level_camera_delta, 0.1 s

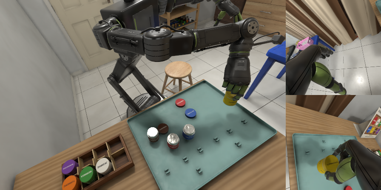R 292 429 358, 0 100 1, -27 1 -96, 28, tips 15 17 124, 16 76 125, 6 44 66, -10 40 59, -21 40 53. L 404 362 766, 0 100 0, -78 0 63, 96, tips 15 12 123, 21 -106 124, 4 -106 125, -13 -107 122, -28 -104 102. Base. Camera 570, -12 73 68, 99 17 0

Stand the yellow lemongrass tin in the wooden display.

R447494484500500500485t502523495i502478495m500500497r500501499l500501498 L499500499500500500500
